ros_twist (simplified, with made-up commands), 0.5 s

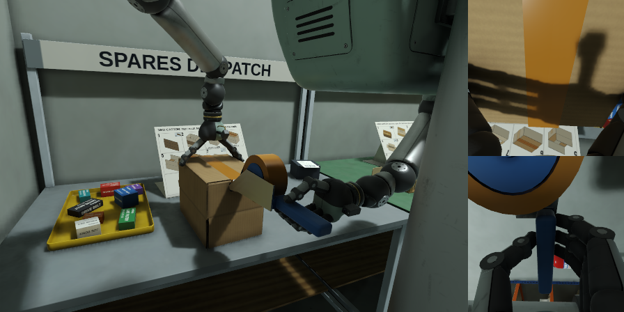R 158 45 1026, 6 100 0, 11 0 -99, 16, tips 0 -18 145, 23 17 147, 0 15 146, -23 14 146. L 561 40 1003, 1 -1 -100, 2 100 0, 126, tips 0 102 126, 23 -101 130, 0 -101 130, -23 -101 130. Base. Camera -194 367 1247, 85 -46 -25, -47 -88 3

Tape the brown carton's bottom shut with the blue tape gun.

right_twist: {linear: {x: 0.004, y: 0.000, z: -0.040}, angular: {x: 0.00, y: 0.00, z: 0.00}}
right_gripper: {position: 0.001}
right_thumb: {thumb_x: 0.000, thumb_y: 0.000, thumb_z: 0.000}
right_index: {index_x: 0.000, index_y: 0.000, index_z: 0.000}
right_middle: {middle_x: 0.000, middle_y: 0.000, middle_z: 0.000}
right_ring: {ring_x: 0.000, ring_y: 0.000, ring_z: 0.000}
left_twist: {linear: {x: 0.000, y: 0.000, z: 0.000}, angular: {x: 0.00, y: 0.00, z: 0.00}}
left_gripper: {position: 0.126}
left_thumb: {thumb_x: 0.000, thumb_y: 0.000, thumb_z: 0.000}
left_index: {index_x: 0.000, index_y: 0.000, index_z: 0.000}
left_middle: {middle_x: 0.000, middle_y: 0.000, middle_z: 0.000}
left_ring: {ring_x: 0.000, ring_y: 0.000, ring_z: 0.000}
cmd_vel: {linear: {x: 0.000, y: 0.000}, angular: {z: 0.000}}
